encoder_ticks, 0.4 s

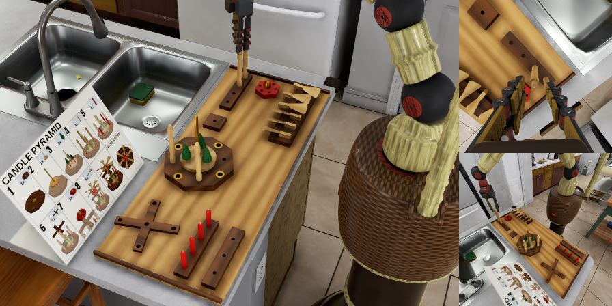R joints 32 37 23 64 1 56 -77, 646 -375 205, 0 1 -100, 71 -70 0, 34. Torso joints 424. Base. Camera 94 1247 1385, 24 -67 -70, -94 -34 0
2408,2469,2307,2780,2056,2680,1167,34,424,0,0,2048

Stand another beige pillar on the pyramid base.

2409,2490,2321,2778,2056,2648,1166,34,424,0,0,2048
